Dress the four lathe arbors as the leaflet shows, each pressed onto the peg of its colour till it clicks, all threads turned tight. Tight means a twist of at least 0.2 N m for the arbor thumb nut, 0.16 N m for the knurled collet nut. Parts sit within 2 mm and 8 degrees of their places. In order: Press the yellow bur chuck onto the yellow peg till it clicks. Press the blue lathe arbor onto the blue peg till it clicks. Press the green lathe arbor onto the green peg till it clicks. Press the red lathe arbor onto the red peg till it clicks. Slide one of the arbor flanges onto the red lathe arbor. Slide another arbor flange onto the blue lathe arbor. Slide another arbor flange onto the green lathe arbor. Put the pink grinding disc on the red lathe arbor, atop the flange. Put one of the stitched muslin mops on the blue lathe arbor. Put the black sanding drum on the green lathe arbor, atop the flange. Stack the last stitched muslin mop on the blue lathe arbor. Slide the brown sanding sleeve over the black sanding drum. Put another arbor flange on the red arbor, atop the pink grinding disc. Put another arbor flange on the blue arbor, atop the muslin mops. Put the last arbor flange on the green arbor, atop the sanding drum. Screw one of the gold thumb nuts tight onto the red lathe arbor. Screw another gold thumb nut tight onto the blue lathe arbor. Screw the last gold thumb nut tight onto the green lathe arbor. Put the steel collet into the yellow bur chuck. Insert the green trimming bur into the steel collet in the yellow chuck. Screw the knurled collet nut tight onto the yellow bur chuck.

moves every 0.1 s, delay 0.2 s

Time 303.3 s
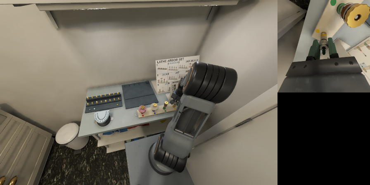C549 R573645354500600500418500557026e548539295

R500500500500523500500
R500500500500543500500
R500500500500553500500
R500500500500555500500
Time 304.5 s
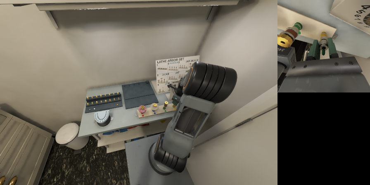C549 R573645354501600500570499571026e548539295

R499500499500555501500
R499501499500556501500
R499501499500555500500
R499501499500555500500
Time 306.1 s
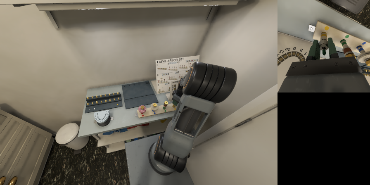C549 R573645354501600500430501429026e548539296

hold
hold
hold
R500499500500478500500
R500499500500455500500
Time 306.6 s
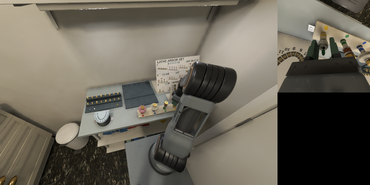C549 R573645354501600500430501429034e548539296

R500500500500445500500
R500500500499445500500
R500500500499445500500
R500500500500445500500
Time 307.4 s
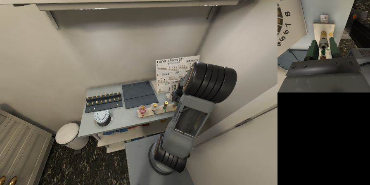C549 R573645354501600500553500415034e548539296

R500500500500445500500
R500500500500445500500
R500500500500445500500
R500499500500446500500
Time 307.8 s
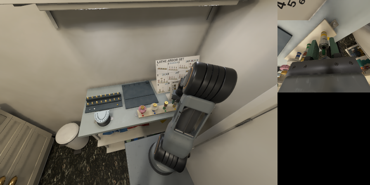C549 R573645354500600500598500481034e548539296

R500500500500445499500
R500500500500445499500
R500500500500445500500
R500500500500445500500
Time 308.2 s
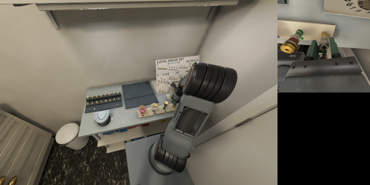C549 R573645354500600500582500558034e548539296

R500500500500445500500
R500500500500445500500
R500499500500445500500
R500499500500445499500
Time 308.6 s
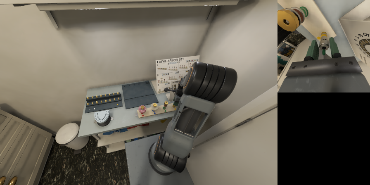C549 R573645354500600500514500599034e548539296

R500500500500445499500
R500500500500449500500
R500500500500467500500
hold
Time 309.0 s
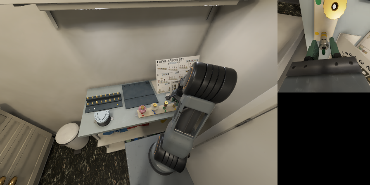C549 R573645354501600500438501578034e548539296

R500500500500498500500
R500500500500500500466
hold
hold
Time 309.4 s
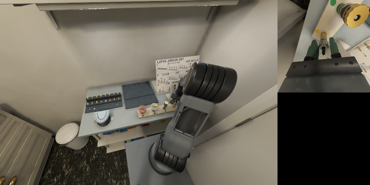C549 R573645354501600500418501557034e548539295

hold
hold
hold
R500500501500504500500
R500500501500523500500
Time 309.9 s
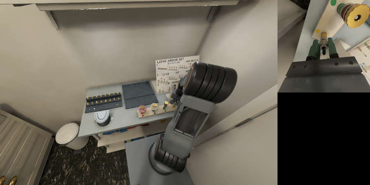C549 R573645354501600500418501557026e548539295

R500500501500543500500
R500500500500553500500
R500500500500555500500
R500500500500555500500
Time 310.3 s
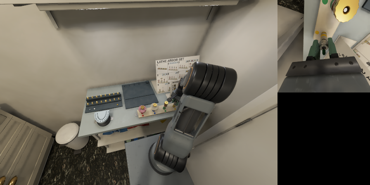C549 R573645354501600500440501580026e548539296

R500500500500555500500
R500500500500555500500
R500500499500555500500
R500500499500555500500
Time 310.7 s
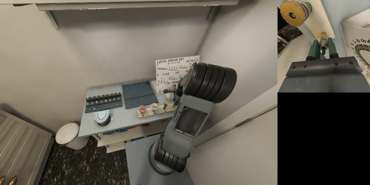C549 R573645354501600500517500599026e548539296

R500500499500556500500
R500500499500556500500
R500500499501555500500
R499500499501555500500
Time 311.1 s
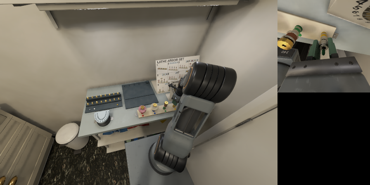C549 R573645354501600499583500556026e548539296

R499500498500555500500
R499500498500556500500
R499500498500555501500
R499500498500555501500
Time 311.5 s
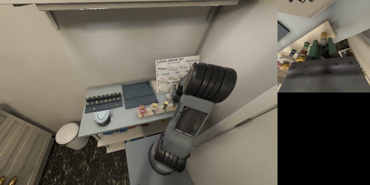C549 R573645354501600500599499488026e548539296

R498500499500555501500
R498500499500555501500
R498500499500556501500
R498500499500556501500
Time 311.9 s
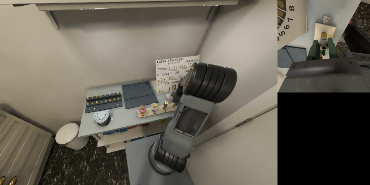C549 R573645354501600500551500414026e548539296

R498501500500555501500
R498501500500555500500
R498501500500551500510
R498501500501532500508
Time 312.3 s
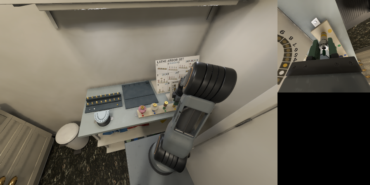C549 R574645354501600500472500404026e548539296

R498500500501513500500
hold
hold
hold
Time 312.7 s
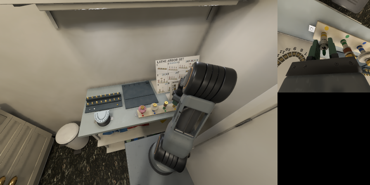C549 R573645354501600500429500429028e548539296

hold
hold
R500500500500477500500
R500500500500455500500
R500500500499445500500
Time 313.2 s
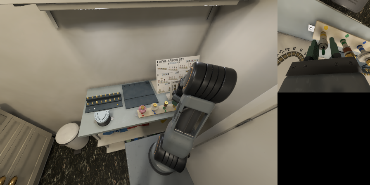C549 R573645354501600500429501429034e548539296

R500500500499445500500
R500500500500445500500
R500500500500445500500
R500500500500445500500
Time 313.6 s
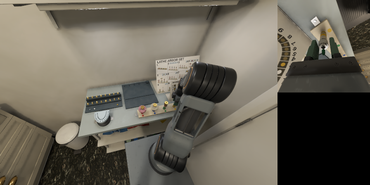C549 R573645354501600500495500400034e548539296

R500500501500444500500
R500500500500445500500
R500500500500445500500
R500500500500445500500
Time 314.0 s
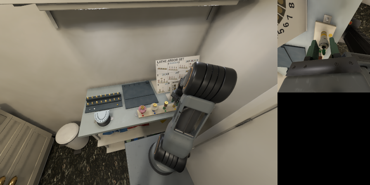C549 R573645354501600500561500421034e548539296

R500500500500445500500
R500500500500445500500
R500500500500445499500
R501500500500445499500
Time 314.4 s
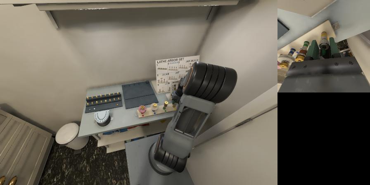C549 R573645354500600500600500490034e548539296

R500499500499445500500
R500499500499445500500
R500500500500444500500
R500500500500445500500
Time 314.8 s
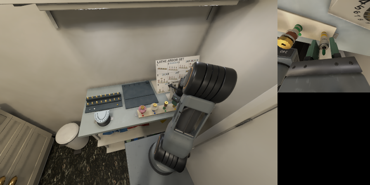C549 R573645354501600500575500566034e548539296

R500500500500445500500
R500500500500445500500
R500500500500445500500
R500500500500445500500
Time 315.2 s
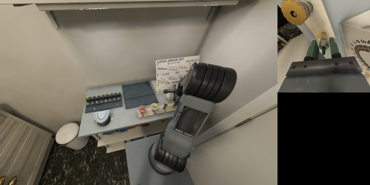C549 R573645354500600499494501600034e548539296

R500500500500448500500
R500500500500467500500
hold
hold
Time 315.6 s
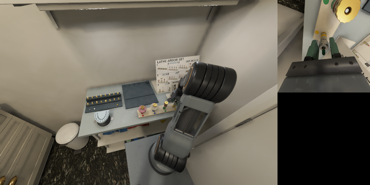C549 R573645354501600499424501565034e548539296

R500500500500500500466
hold
hold
hold
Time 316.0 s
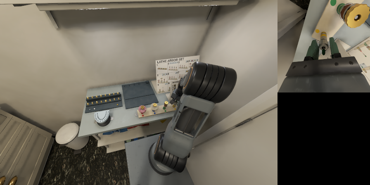C549 R573645354501600500417501556034e548539296

hold
hold
R500500500500504500500
R500500500500523500500
R500500500500543500500
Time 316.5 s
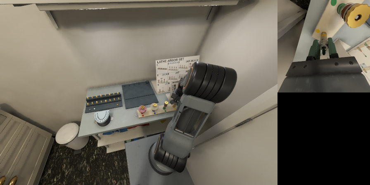C549 R573645354501600499417501556025e548539296

R500500500500552500500
R500500500500553500500
R500500500500554500500
R500500500500555500500
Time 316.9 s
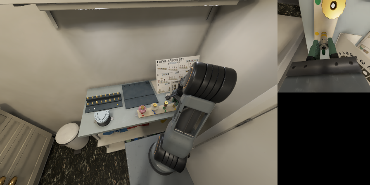C549 R573645354500600500456501590025e548539296

R500500500500555500500
R500500500500554500500
R500500499500554500500
R500500499500554500500
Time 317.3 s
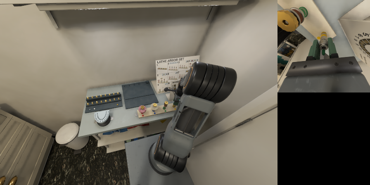C549 R573645354500600500525500597025e548539296

R500500499500554500500
R499500499500555500500
R499500499500555500500
R499500499500554500500
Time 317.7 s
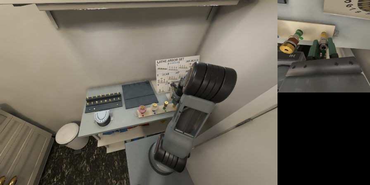C549 R573645354500600500591500541025e548539296

R499500499500554500500
R499500499500553500500
R499500499500545500500
R499500500500535500500
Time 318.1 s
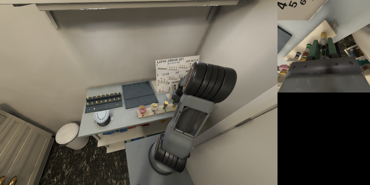C549 R573645354501600500593499464026e548539296

R500500500500520500500
hold
R500500500
hold
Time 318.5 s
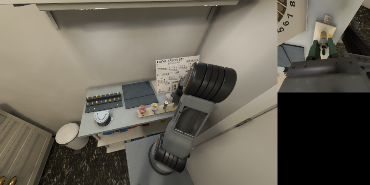C549 R573645354501600500564499423026e548539296

R500500500500503500500
R500500500500513500500
R500500500500522500500
R500500500500517500500
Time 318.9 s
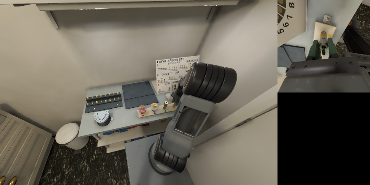C549 R573645354501600500560499420026e548539296

R500500500500508500500
hold
hold
R500500500500519500500
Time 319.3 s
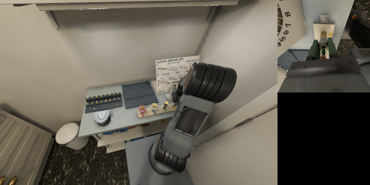C549 R573645354501600500544499410025e548539296

R500500500500537500500
R500500500500545500500
R500500500500546500500
R500500500500546500500
